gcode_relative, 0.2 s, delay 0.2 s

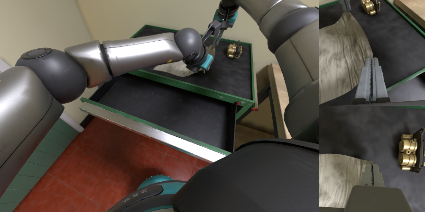R 527 -514 1026, 22 -25 -94, -73 -69 1, 2. L 380 -353 1026, 28 -69 -67, -92 -39 1, 2. Camera 77 -28 1329, 54 -22 -81, -38 -92 0

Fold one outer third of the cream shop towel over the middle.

T1 G91 G1 X0.2 Y0.1 Z0.6 A0.0 B0.0 C0.0 S4.2
T2 G91 G1 X0.0 Y0.0 Z0.0 A0.0 B0.0 C0.0 S0.0
